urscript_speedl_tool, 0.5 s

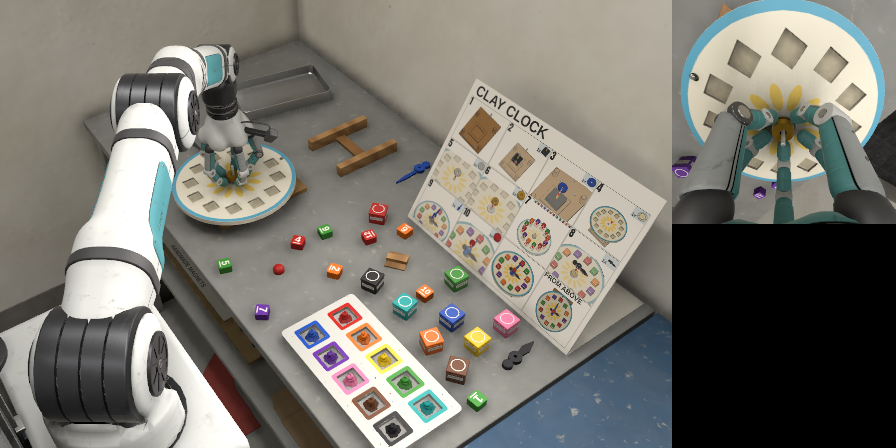R -240 996 1208, 0 100 -1, -97 0 -25, 34, tips 0 -25 146, 24 -8 146, 15 21 146, -15 20 146, -24 -8 146. Base. Camera 1838, -2 69 73, 100 3 0

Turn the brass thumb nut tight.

speedl(in_tool([0.000, 0.000, 0.000, 0.01, -0.01, -1.86]), a=5)
rq_move(216)
set_thumb([0.000, 0.012, 0.000])
set_index([-0.008, 0.002, 0.000])
set_middle([-0.005, -0.007, 0.000])
set_ring([0.005, -0.006, 0.000])
set_little([0.005, 0.001, 0.000])
set_base([0.000, 0.000, 0.000])
